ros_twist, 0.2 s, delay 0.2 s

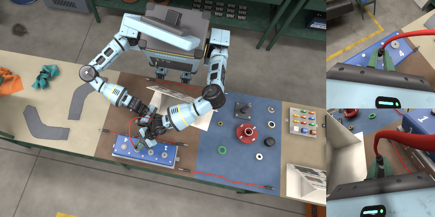R 453 14 96, 18 79 -59, 98 -22 0, 16. L 643 -80 168, 51 -51 -70, -71 -71 0, 16. Base. Camera 848 123 1410, -35 -8 -93, -21 98 -1

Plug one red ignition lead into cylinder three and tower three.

right_twist: {linear: {x: 0.000, y: 0.000, z: -0.035}, angular: {x: 0.00, y: 0.00, z: 0.00}}
right_gripper: {position: 0.000}
left_twist: {linear: {x: 0.003, y: -0.004, z: -0.036}, angular: {x: 0.00, y: 0.00, z: 0.00}}
left_gripper: {position: 0.000}
cmd_vel: {linear: {x: 0.000, y: 0.000}, angular: {z: 0.00}}
